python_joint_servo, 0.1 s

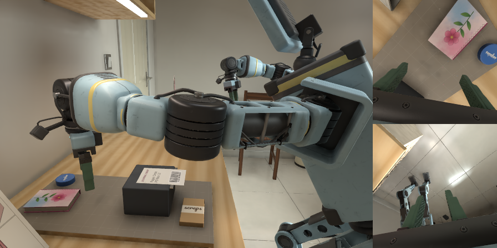R joints 135 52 -91 98 111 -108 49, 473 -298 991, -25 1 -97, -1 -100 -1, 41. L joints 134 67 -99 70 94 -95 64, 533 562 937, 0 -1 -100, 88 -47 0, 102. Torso joints 356. Base. Camera 43 860 1228, 52 -81 -29, -84 -54 1
right.servo_j([2.354, 0.915, -1.594, 1.709, 1.938, -1.882, 0.858])
right.gripper.move(0.041)
left.servo_j([2.335, 1.174, -1.724, 1.221, 1.644, -1.655, 1.120])
left.gripper.move(0.102)
torso.move(0.356)
base.move(0.000, 0.000, 0.000)

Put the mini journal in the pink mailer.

right.servo_j([2.353, 0.914, -1.594, 1.707, 1.937, -1.882, 0.857])
left.servo_j([2.314, 1.139, -1.720, 1.141, 1.644, -1.644, 0.991])
